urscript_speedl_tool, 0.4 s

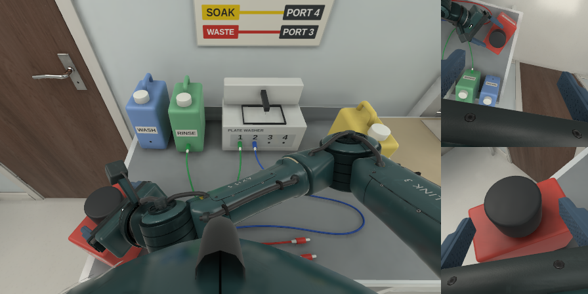R -209 388 191, -70 57 43, 53 1 85, 100. L -286 -35 98, 0 100 0, -100 0 0, 110. Base. Head 0 48. Camera 581, 0 74 67, 100 0 0

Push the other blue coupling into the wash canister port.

speedl(in_tool([0.016, -0.001, -0.104, 0.00, 0.00, 0.00]), a=5) # right
rq_move(24) # right
speedl(in_tool([0.000, 0.000, 0.000, 0.00, 0.00, 0.00]), a=5) # left
rq_move(0) # left
set_base([0.000, 0.000, 0.000])
set_head([0.00, 0.00])
